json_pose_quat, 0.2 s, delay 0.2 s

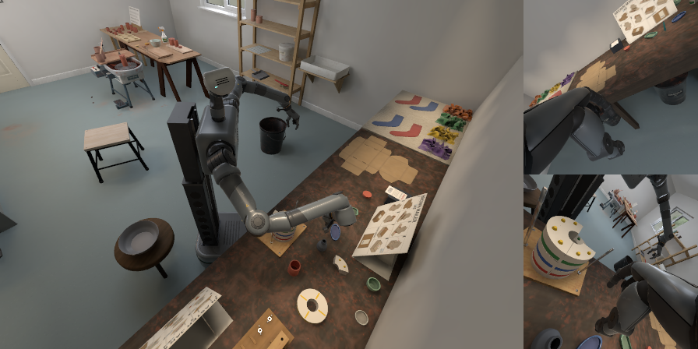R 556 -304 940, 19 13 -97, -45 89 3, 40, tips 16 8 124, 27 85 125, 6 43 74, -13 40 66. L 518 539 907, 3 -4 -100, -90 44 -5, 31, tips 16 -14 123, 26 -78 125, 6 -44 75, -13 -40 66. Base. Camera 208 -891 1859, 4 69 -72, 100 -2 4
{"right": {"position": [0.556, -0.304, 0.940], "rotation": [0.107, -0.227, 0.967, 0.042], "gripper": 0.040, "thumb": [0.016, 0.008, 0.124], "index": [0.027, 0.085, 0.125], "middle": [0.006, 0.043, 0.074], "ring": [-0.013, 0.040, 0.066]}, "left": {"position": [0.518, 0.539, 0.907], "rotation": [0.004, -0.528, 0.849, -0.025], "gripper": 0.031, "thumb": [0.016, -0.014, 0.123], "index": [0.026, -0.078, 0.125], "middle": [0.006, -0.044, 0.075], "ring": [-0.013, -0.040, 0.066]}, "base": [0.000, 0.000, 0.000]}

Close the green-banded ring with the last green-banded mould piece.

{"right": {"position": [0.605, -0.345, 0.932], "rotation": [0.074, 0.050, 0.994, 0.057], "thumb": [0.017, 0.007, 0.124], "middle": [0.006, 0.044, 0.074]}, "left": {"thumb": [0.016, -0.013, 0.123], "index": [0.026, -0.079, 0.125], "middle": [0.006, -0.044, 0.074]}}
